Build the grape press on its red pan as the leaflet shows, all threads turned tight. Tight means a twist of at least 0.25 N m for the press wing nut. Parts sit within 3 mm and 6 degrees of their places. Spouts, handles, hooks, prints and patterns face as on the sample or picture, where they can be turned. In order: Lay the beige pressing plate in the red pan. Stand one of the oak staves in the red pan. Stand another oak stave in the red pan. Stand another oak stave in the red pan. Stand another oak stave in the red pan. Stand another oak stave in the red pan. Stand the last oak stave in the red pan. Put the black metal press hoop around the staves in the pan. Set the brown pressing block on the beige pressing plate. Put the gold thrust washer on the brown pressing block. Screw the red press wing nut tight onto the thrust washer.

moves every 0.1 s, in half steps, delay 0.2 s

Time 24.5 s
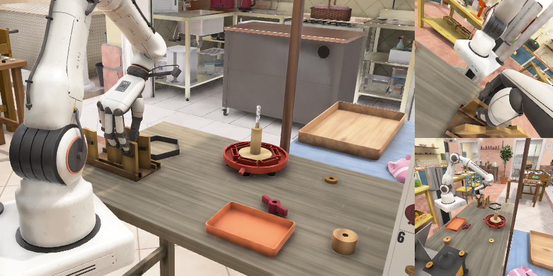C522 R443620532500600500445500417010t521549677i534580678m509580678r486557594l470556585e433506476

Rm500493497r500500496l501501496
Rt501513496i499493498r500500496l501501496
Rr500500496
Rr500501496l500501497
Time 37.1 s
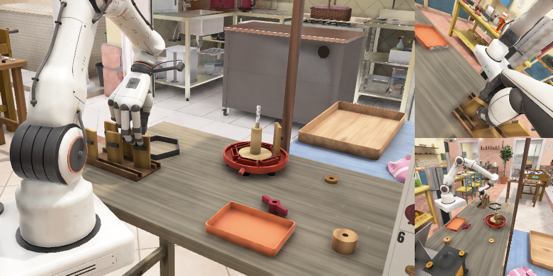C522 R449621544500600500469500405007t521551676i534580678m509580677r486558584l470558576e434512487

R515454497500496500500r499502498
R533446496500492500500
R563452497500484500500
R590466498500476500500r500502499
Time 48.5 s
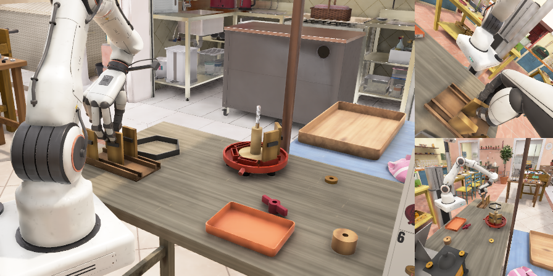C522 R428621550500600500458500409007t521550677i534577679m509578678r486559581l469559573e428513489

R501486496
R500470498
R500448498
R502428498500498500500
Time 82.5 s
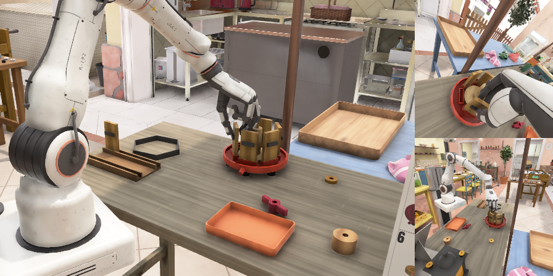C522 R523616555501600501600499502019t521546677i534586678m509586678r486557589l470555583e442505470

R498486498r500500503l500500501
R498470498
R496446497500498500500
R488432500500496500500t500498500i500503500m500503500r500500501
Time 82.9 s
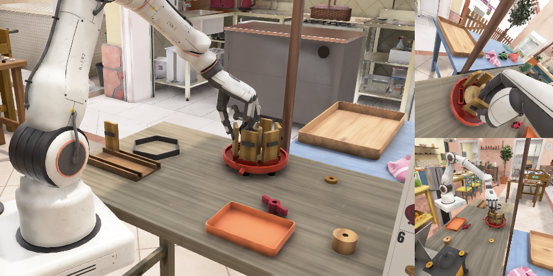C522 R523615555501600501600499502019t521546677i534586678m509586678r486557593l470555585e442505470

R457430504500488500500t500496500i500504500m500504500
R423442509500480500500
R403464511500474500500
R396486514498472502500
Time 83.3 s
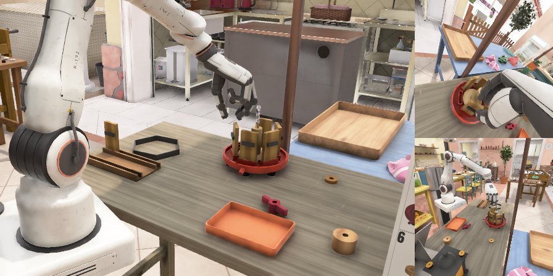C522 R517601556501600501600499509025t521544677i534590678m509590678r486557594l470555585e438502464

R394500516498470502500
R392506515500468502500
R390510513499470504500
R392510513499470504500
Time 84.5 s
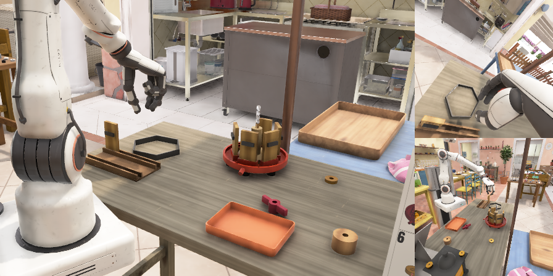C522 R449603566502600500574499567027t521542677i534590678m509590678r486557594l470555585e423497446

R413524511501476504500
R434528506499482504500
R459528505499488504500
R482524501
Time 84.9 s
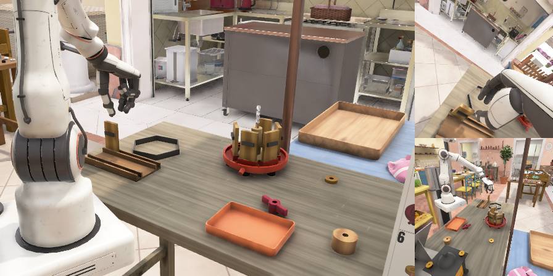C522 R428607570501600500559499580027t521542677i534590678m509590678r486557594l470555585e422497447

R496516499502498502500
hold
hold
hold
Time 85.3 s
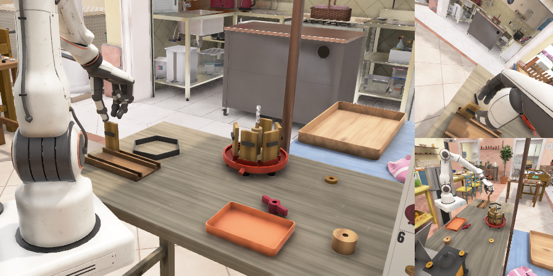C522 R424611570500600500556500583027t521542677i534590678m509590678r486557594l470555585e421498450

hold
hold
R502500498
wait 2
R502498498
hold
R502500498
R502508498
R505518497
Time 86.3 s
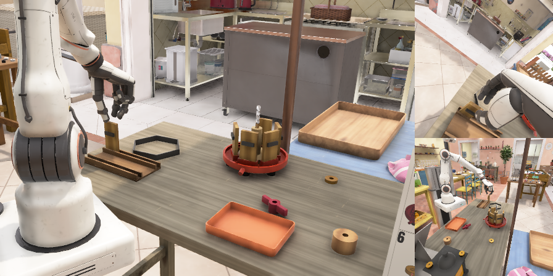C522 R425612570500600500556500583027t521542677i534590678m509590678r486557594l470555585e422498450

R505532497
R503538496
R501536496
R500524498
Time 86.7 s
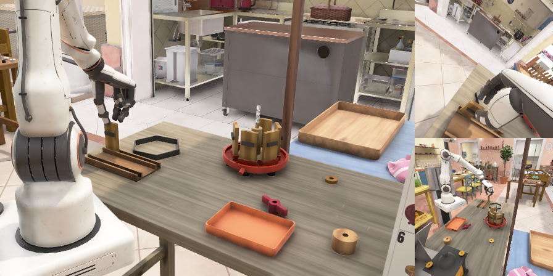C522 R425615570500600500556500583027t521542677i534590678m509590678r486557594l470555585e421498452

R500510498
hold
hold
Rt501504500i500497500m500497500
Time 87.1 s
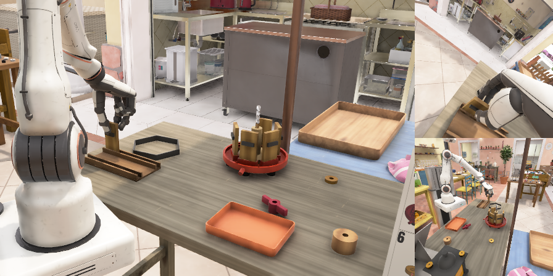C522 R425621570500600500556500583027t521542677i534590678m509590678r486557594l470555585e421499455

Rt501507500i500495500m500495500
Ri500495500
Rt500505500i500495500m500495500
Rt500505500i500495500m500495500
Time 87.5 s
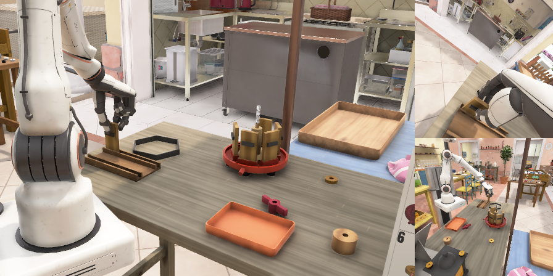C522 R425621570500600500556500583018t522547677i534587678m509587678r486557594l470555585e421499455

Rt500505500i500495500m500495500
Rt500505500i499494500m500495500
Rt500504498i499498499m500499499
Rt501510496i499496498m500497498r500500497l501501497
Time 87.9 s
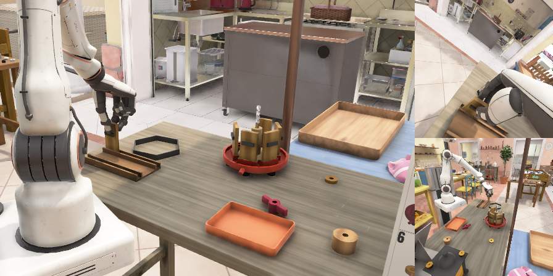C522 R425621570500600500556500583010t522551677i534582679m509582678r486557594l470555585e421499455

Rt501516494i499494497m500495496r500500496l501501496
Rm499493497r500500496
Ri498493497r500500496l501501496
Rr500500496
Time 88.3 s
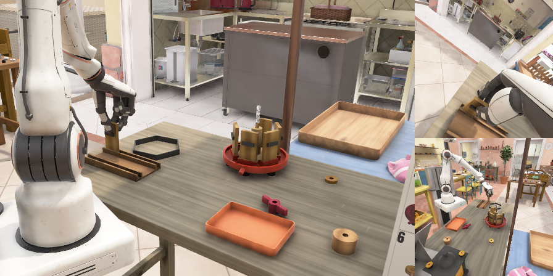C522 R425621570500600500556500583008t522553676i534581678m509582677r486557590l470556582e421499455

Rr500500496l501501497
Ri499493498r500501496l500501497
hold
R500486498r499501496l500501497
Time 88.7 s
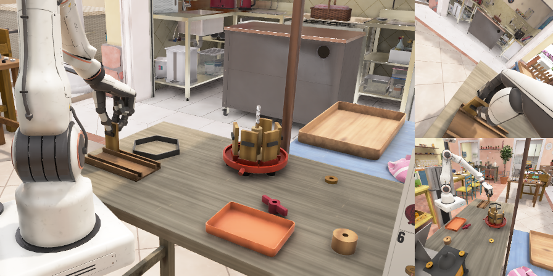C522 R425621570500600500556500583007t521553676i533581678m508581678r486557586l470557578e421499455

R502474498
R513456498500506500500r499501497l500501497
R529448499500514500500
R555452500500528500500r500502498l500501498
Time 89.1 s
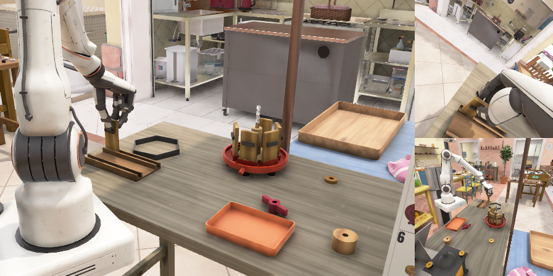C522 R426618570500600500556500583007t521553676i534581678m508581678r486558582l470559574e421498454

R579464500498542500500
R595476501498552500500
R602482500500556500500r499502499
R608486501500558500500
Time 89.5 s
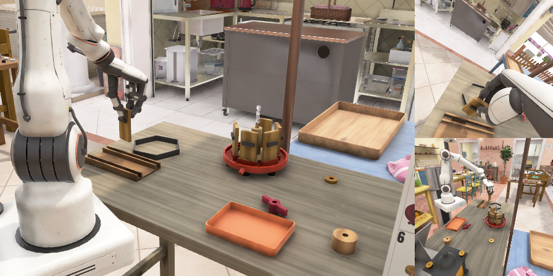C522 R439609570499600500575501567007t521553676i534581678m508581678r486560580l469560572e422498451

R606488501498558498500
R606490501499558496500
R608490501499558496500
R608490499498558498500
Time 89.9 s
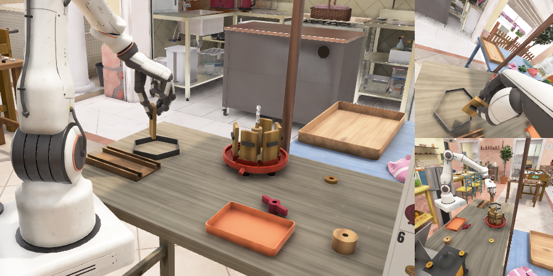C522 R461606570498600500596501529007t521553676i534581678m508581678r485561579l469560572e424500460

R608490499498558498500
R606490499498558498500
R608490501498558498500
R606490501498556498500
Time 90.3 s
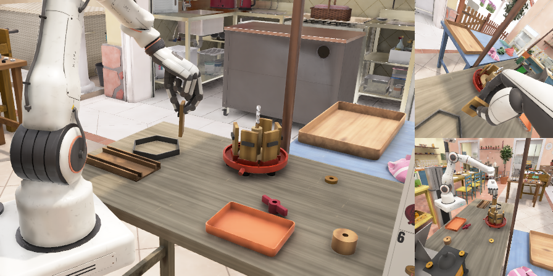C522 R484603570499600500599501486007t521553676i534581678m508581678r485561579l469560572e430504472

R606490499498556498500
R606492499500556498500
R600494499500554498500
R592498498498550498500
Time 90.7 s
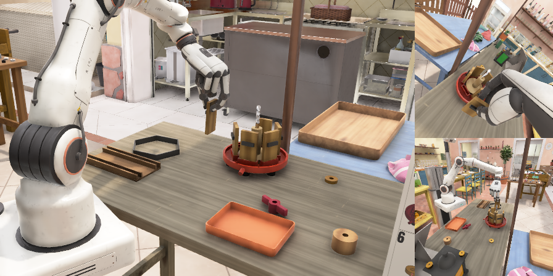C522 R506601570499600500584501446007t521553676i534581678m508581678r485561579l469560572e440514487

R582506498498544498500
R562524497500534498500
R539538497500522498500
R521536498500510498500
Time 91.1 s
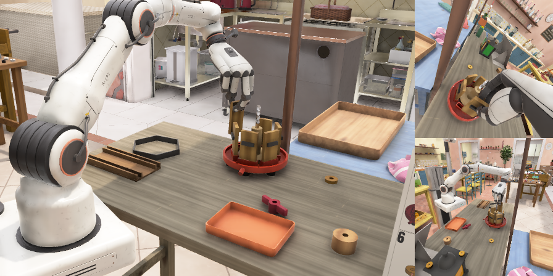C522 R525602571499600500561500420007t521553676i534581678m508581678r485561579l469560572e454530501

R506528499
R500514498
hold
hold
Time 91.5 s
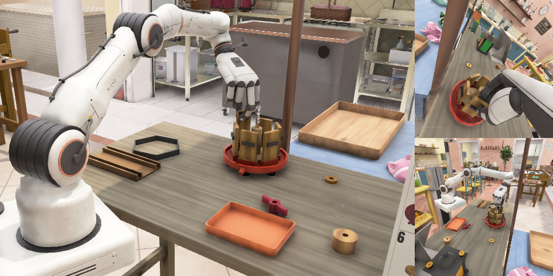C522 R529609571499600500555500416007t521553676i534581678m508581678r485561579l469560572e458538504

hold
hold
hold
R499496496
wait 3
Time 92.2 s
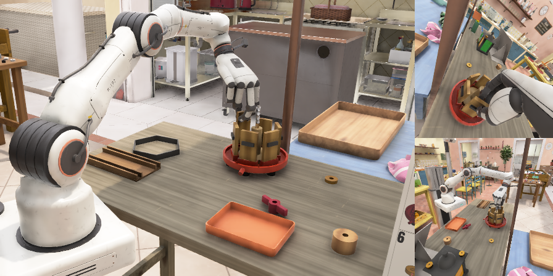C522 R529609571500600500555500416007t521553676i534581678m508581678r485561579l469560572e458538504

R501502496498500498500
R501506496497502495500
R501508496
R501508496498500498500
R499506496
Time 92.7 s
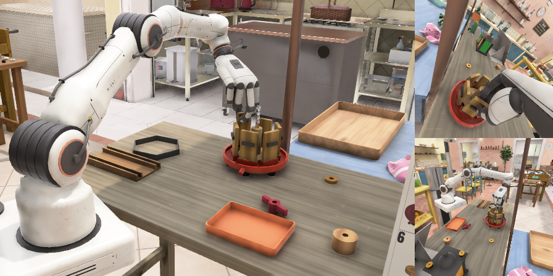C522 R529610570502600498554498416007t521553676i534581678m508581678r485561579l469560572e458539505

R498506498
R498510498
R498516498
R498516498
